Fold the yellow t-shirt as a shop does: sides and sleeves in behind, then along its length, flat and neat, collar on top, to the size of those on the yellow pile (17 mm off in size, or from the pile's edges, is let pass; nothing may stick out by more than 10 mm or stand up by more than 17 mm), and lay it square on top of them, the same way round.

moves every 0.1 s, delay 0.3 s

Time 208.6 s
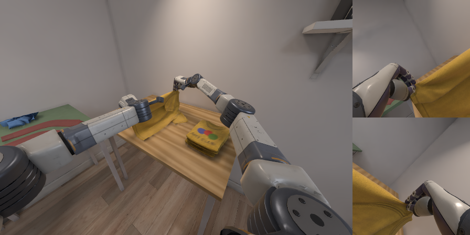C532 R501568460466577554443438554000t514540625i524550626m503551626r487547622l472549609e560558347 L445573388472577557555561444000t517455621i522442625m504445624r488448621l472446609e425552278 E464532

L500500500
hold
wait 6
R500503500 L498503501
R500507500 L497506502
R500510500 L496508503
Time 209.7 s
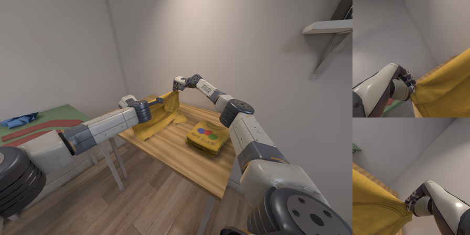C532 R501569461467577554443438554000t514540625i524550626m503551626r487547622l472549609e560558347 L445574389471577557555562444000t517455621i522442625m504445624r488448621l472446609e425552278 E464532

R500511500 L497509503
R502510499499499500500 L498510501500500499500
R505509497e507501499 L501510499
R508508495 L505510497499500499500
R512508492499499499500 L509509495
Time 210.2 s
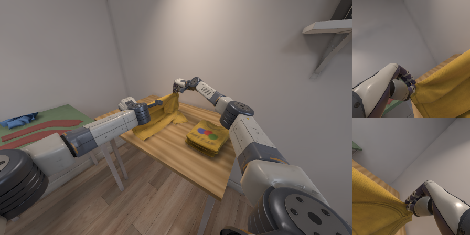C532 R501573460467578554443438554000t514540625i524550626m503551626r487547622l472549609e561560347 L443577390471577557555562444000t517455621i522442625m504445624r488448621l472446609e425554278 E464532

R513510492498499499500 L510510494499500499500
R512510492497499500500 L510510493499500499500e500509500
R510510492497499500500 L510510493498500498500
R511510493498498499500e513501496 L510511494e503513500
R512510493498498499500 L511510494498500499500
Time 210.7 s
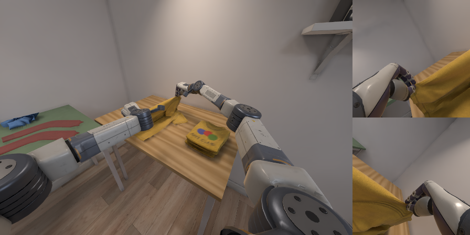C532 R506579457467579551442440555000t514540625i524550626m503551626r487547622l472549609e567562346 L447583388473578556556560443000t517455621i522442625m504445624r488448621l472446609e424557278 E464532

R512512492497498499500 L511512493498500498500
R512514492497498499500 L511512492498500498500
R512513492498498499500 L512512492498500498500
R512513492498499499500 L511511492498500498500
R513513492497499499500 L512511492
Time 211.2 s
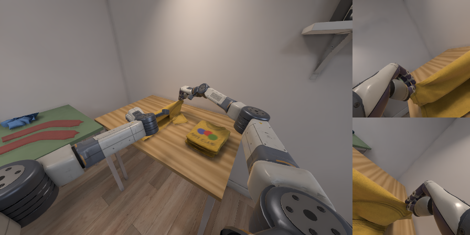C532 R512585453466582546439444556000t514540625i524550626m503551626r487547622l472549609e574564343 L452589384475581553558556441000t517455621i522442625m504445624r488448621l472446609e425562279 E464532

R513513492497499499500 L512512492498500499500
R513513491498499499500 L512513492498500498500
R512513492498499499500 L512512492498500498500
R512513492497498499500 L512511492
R512513492 L512511492498500499500
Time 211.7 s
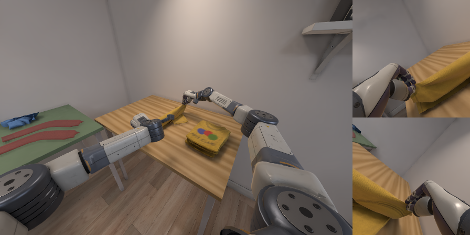C532 R519592448467585542437447557000t514540625i524550626m503551626r487547622l472549609e581566341 L459595379478583550559553439000t517456621i522442625m504445624r488448621l472446609e427566279 E464532

R513513492498499499500 L511511492498500498500e503502501
R513512492498499499500 L512510492498500498500
R511512492498499499500 L511509493
R511512492498499499500 L511509493498500499500
R511512492498499499500 L510509493498499499500
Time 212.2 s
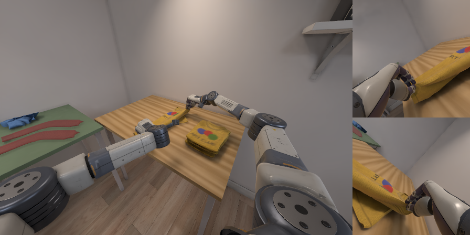C532 R525598444467587538435450557000t514540625i524550626m503551626r487547622l472549609e586568338 L465601375480585548561549438000t517456621i522442625m504445624r488448621l472446609e428568279 E464532

R511510493 L510509493
R510510494499500499500 L510508493499500499500
R508509494499499498500 L509507494498500499500
R508509494 L508506495
R507507495499500499500 L507506495
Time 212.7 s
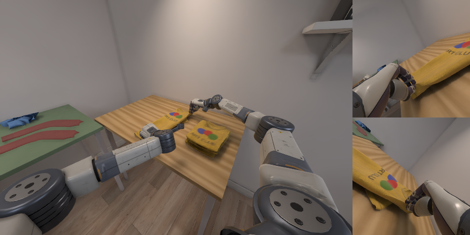C532 R531604440468588535434453558000t514540625i524550626m503551626r487547622l472549609e591569334 L471606371481587546562547437000t517456621i522442625m504445624r488448621l472446609e431571280 E464532

R507507496498500499500 L506505495499500500500
R506506496 L506504496
R505505497 L505503497499500499500
L503502498
R501501500
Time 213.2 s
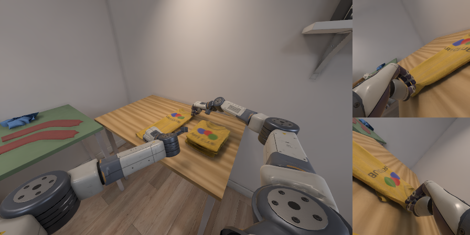C532 R535609437470590533432456559000t514540625i524550626m503551626r487547622l472549609e594569333 L475609368482588544562545436000t517456621i522442625m504445624r488448621l472446609e433573280 E464532

hold
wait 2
R501499499 L500499500
R501497499 L501497500
R502496499 L501496499
R502496499 L502496499
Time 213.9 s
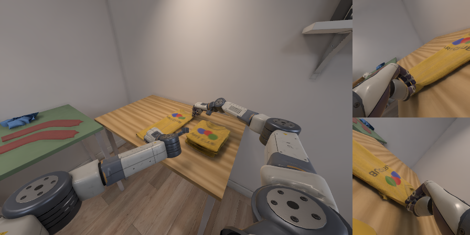C532 R536610436470590533432456559000t514540625i524550626m503551626r487547622l472549609e595569332 L476610368483588543563544436000t517456621i522442625m504445624r488448621l472446609e433574280 E464532

R502496498 L502496499
R502496498 L502496498
R503498498 L502498498
R504500498 L502500498
R504501498 L503501498
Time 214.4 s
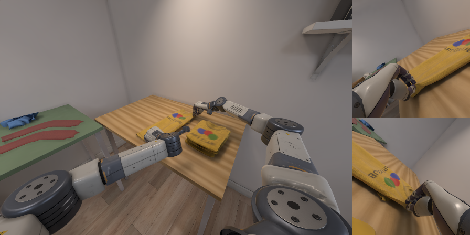C532 R537608435470590533432456559000t514540625i524550626m503551626r487547622l472549609e596569331 L476608367483588543563544436000t517456621i522442625m504445624r488448621l472446609e434573280 E464532

R503502498 L503502498
R502503498 L503503498
R503504498 L503504499
R503504499 L502504499
R502503499 L501504499
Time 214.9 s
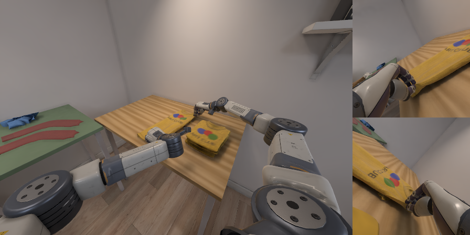C532 R538608434470590533432456559000t514540625i524550626m503551626r487547622l472549609e598568330 L478608366483588543563544436000t517456621i522442625m504445624r488448621l472446609e434573280 E464532

R501502499
hold
hold
hold
R501500499t503519492i496489495m501495497r500502500l500502500 L501500499t500492497i499508497m500502499r500498501l500498501
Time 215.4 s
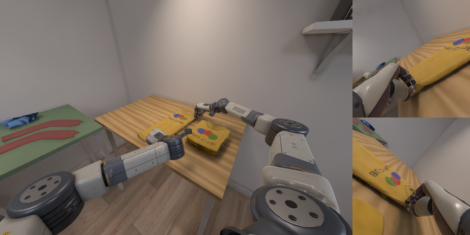C532 R539610434470590533432456559000t514540625i524550626m503551626r487547622l472549609e598569329 L479610366483588543563544436000t517456621i522442625m504445624r488448621l472446609e435574280 E464532

R502500499t502504497i498501499m501506499r500508500l498509501 L502500498t499504500i499499499m500494500r499490501l499491501
R502500499t501487500i499516501m501517500r499524502l499520501 L503500498t499518503i500489501m500486501r500486500l500484501
R502499499t501481500i500521500m501515500r499526501l500521500 L503499499t499523503i500485501m500486501r500483500l500484500
R502499498t501480500i498519499m500515500r500517499 L502499499t499519502m500488501l501492499
R502499498t500490500i498510499m500508500r501505498l501508499 L502499499r500493500l501494499
R501499499i499503500 L501499499t500503500
R501499500 L501499499
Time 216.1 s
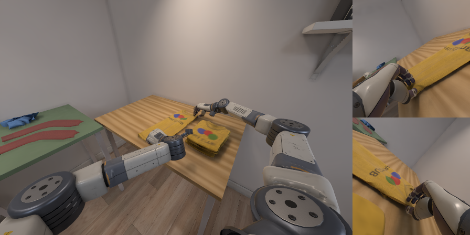C532 R540609433470590533432456559019t515530625i522564626m504565625r487568624l471567610e599568329 L480610365483588543563544436022t516470624i521433626m504433625r487434622l472431610e435574280 E464532

R501499500l501501500 L501499499
R501498500 L501498500l500499500
R500495500 L501495500
R500493500 L500493500
R499489500 L500489500499501499500
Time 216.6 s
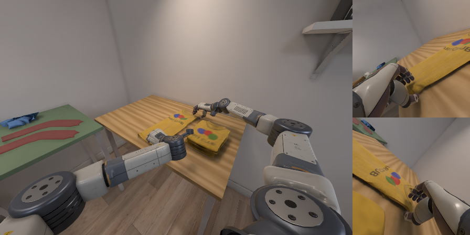C532 R541609433470590533432456559038t515520625i521573626m504573625r488573622l472575609e600568328 L480609364483588543563544436037t515479624i521427626m504427626r487427622l473425609e435574280 E464532

R499486499499501499500e502492499 L499485500498502499500
R499484499499502499500e502492499 L499483500498502499500
R499483500e502494498 L499483500498502499500
R499485500500502499500e501494501 L500485500498502499500
R499485500500502499500 L500486501499503498500
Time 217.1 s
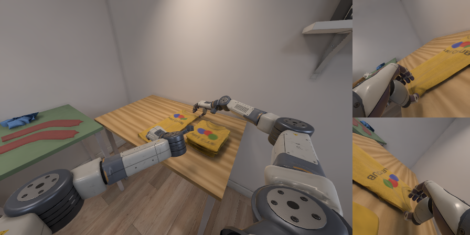C532 R541604433471590532432457559038t515520625i521573626m504573625r488573622l473575609e600566328 L480604364484589542562542434037t515479624i521427626m504427626r487427622l472425609e434572280 E464532

R498487499499503499500 L499488501499504498500
R497489498499503500500 L497490503498505498500e490488498
R495490497499505500500 L494492505497506499500e489484498
R494491496498506500500 L492491507497508499500e487487497
R493491495498507499500 L491492509497510498500e485490496
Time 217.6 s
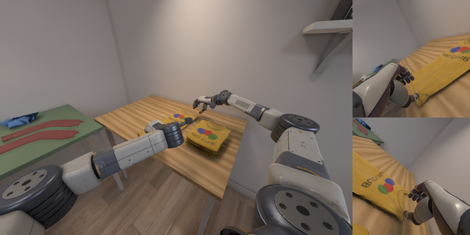C532 R540596432473591533434458562038t515520625i521573626m504573625r488573622l473575609e601563328 L480596365489591540560539430037t515479624i521427626m504427626r487427622l472425609e432568280 E464532

R492491495498508500500 L489492510497510498500e483486495
R492492494498509500500e501500499 L488493511497511499500e485484495
R491493493498509500500e502496498 L488493512497511499500e486488493
R491494493498509500500 L488495512497511498500e487496495
R490496493498509501500e500497500 L489497512498511498500e489500495
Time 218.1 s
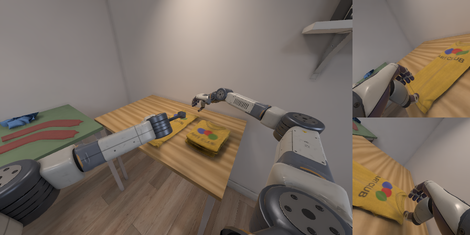C532 R537591430477592533441460571038t515520625i521573626m504573625r488573622l473575609e602561327 L476592368497593536550533420037t515479624i521427626m504427626r487427622l472425609e425561279 E464532

R490498493498509501500 L489499511498511499500e490500496
R491500493498508501500e500503500 L490499511497511500500e493495496
R490499492499508501500 L491498511497510500500e496489498
R490501492499508501500 L491500511498509499500e497492498
R489499492499508501500 L491499511498509499500e499497500
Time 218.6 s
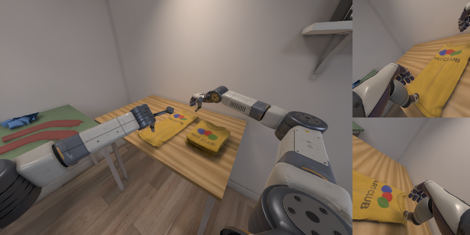C532 R533590426482593532454463581038t515520625i521573626m504573625r488573622l473575609e603560326 L471591374505595531532528410037t515479624i521427626m504427626r487427622l472425609e419559276 E464532

R489500491499509501500 L490501511498510500500
R487499490499509501500 L491500512498510500500
R488500490499509501500 L491502511498510500500
R487499490499509501500 L491501512498510500500
R487500490499509501500 L490502512498510500500e509500505
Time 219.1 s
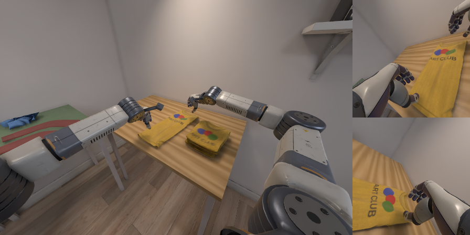C532 R527589422485593533468464587038t515520625i521573626m504573625r488573622l473575609e602560327 L466590380511596525515523404037t515479624i521427626m504427626r487427622l472425609e418556275 E464532

R486500489499509501500 L490502513497510500500e513497504
R487500489499509500500 L491501512498509501500e515499506
R491499493499506500500 L495500508499506501500e511499503
Le505501502
hold
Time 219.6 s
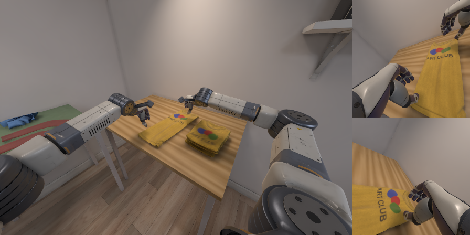C532 R521589417489594534483465592038t515520625i521573626m504573625r488573622l473575609e599560330 L461591386515597518497518402037t515479624i521427626m504427626r487427622l472425609e422556277 E464532

hold
R499500500
R498500500 L498500500
R497500500500499500500 L497500499 B500500498
R496500500 L496501499 B500500497
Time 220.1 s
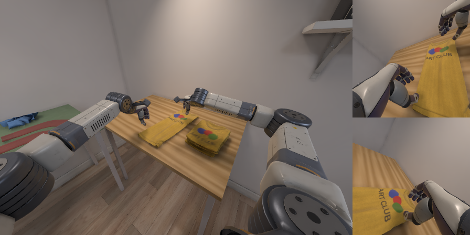C532 R518588415491594533488466593038t515520625i521573626m504573625r488573622l473575609e596560331 L460591388515598516492517402037t515479624i521427626m504427626r487427622l472425609e425556279 E464532

R495501500 L496501499500499500500 B500500496
R493501500500499500500 L494500498 B500500495
R492500500 L492499497500499500500 B500500494
R490500500500498500500 L491499497500498500500 B500500493
R489500500 L491500497500498500500 B500500492
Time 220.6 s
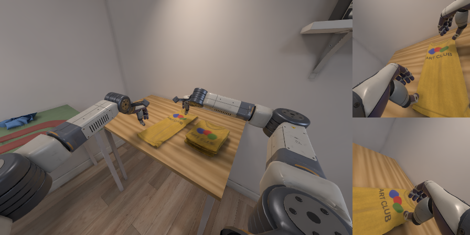C532 R516588415490594533487466593038t515520625i521573626m504573625r488573622l473575609e595560332 L459591388515598516492517402037t515479624i521427626m504427626r487427622l472425609e424556278 E464532

R487500501500498500500 L489500497500498500500 B500500491
R486500501500498500500 L487501496500498500500 B500500490
R484500500500498500500 L486500495500498500500 B500500489
R482500499500497500500 L485500494500498500500 B500500488
R481500499500497500500 L485500494500497500500 B500500487
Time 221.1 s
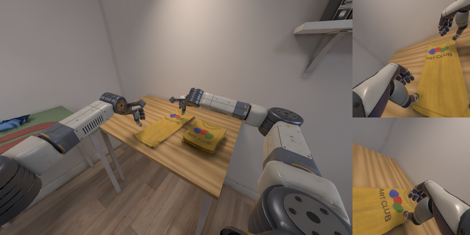C532 R511588415489594533485466593038t515520625i521573626m504573625r488573622l473575609e592560334 L454591386514598517495517402037t515479624i521427626m504427626r487427622l472425609e419556276 E464532

R480500499500497500500 L483500494500497500500 B500500486
R479500500500497500500 L482500493500497500500e485496491 B500500485
R478500499500497500500 L481500492500497500500 B500500484
R477500498500497500500e485496508 L481500492500497500500 B500500484
R476500498500496500500e484497507 L480500491500496499500 B500500483
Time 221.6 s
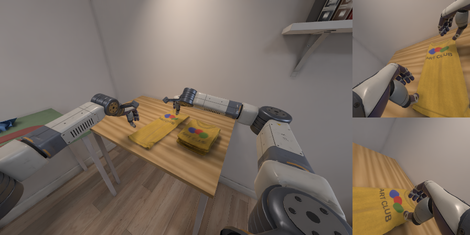C532 R501588415488594532480466592038t515520625i521573626m504573625r488573622l473575609e586561338 L446591384513598517500518402037t515479624i521427626m504427626r487427622l472425609e413557273 E464532

R474500498500496500500 L479500490500496499500 B500500482
R473501497500496500500 L478500490499496500500 B500500481
R472500497500496500500 L477500489499496500500 B500500480
R472500496500496500500 L477500488500496500500 B500500480
R471500495500496501500 L476500487500496500500 B500500479
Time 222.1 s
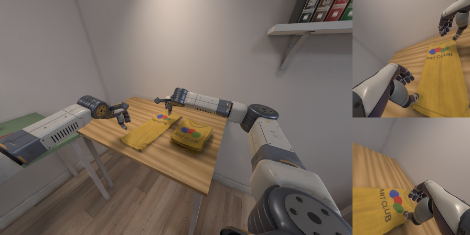C532 R489589414486594531474466590038t515520625i521573626m504573625r488573622l473575609e578561342 L435591379513597518507518402037t515479624i521427626m504427626r487427622l472425609e404556268 E464532

R469500494500495501500 L475500487500496500500 B500500478
R469500494500495500500 L476500486500495500500e484496485 B500500478
R469500494500495500500e476497506 L476500485500495500500 B500500478
R468500493500496500500e476495505 L474500484500495500500 B500500477
R468499492500495500500 L474500484500495500500 B500500476
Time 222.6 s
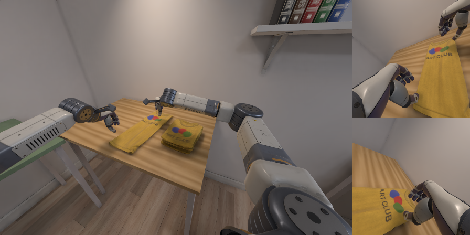C532 R473589412483594530467466588038t515520625i521573626m504573625r488573622l473575609e568561346 L422591373511598519514517402037t515479624i521427626m504427626r487427622l472425609e396556261 E464532

R467500491500495500500 L474500483500495500500 B500500476
R467500491500495500500 L475500483500495500500 B500500476
R467501490500495500500 L475500482500495500500 B500500476
R467500489500495500500 L475500481500495500500 B500500475
R467500488500495500500 L475500480500495500500e487496480 B500500475
